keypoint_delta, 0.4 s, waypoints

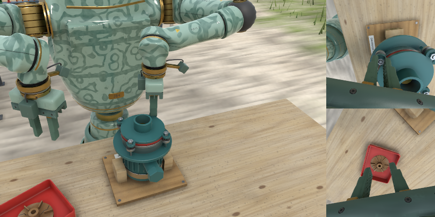R -269 480 553, -1 100 0, 97 1 -26, 36. L -10 519 717, 0 100 -1, 5 -1 -100, 12. Base. Camera 720, 2 58 81, 100 -4 0

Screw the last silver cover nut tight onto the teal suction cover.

R499500500501501500501501500 L500500500481501519516501481 B500500500
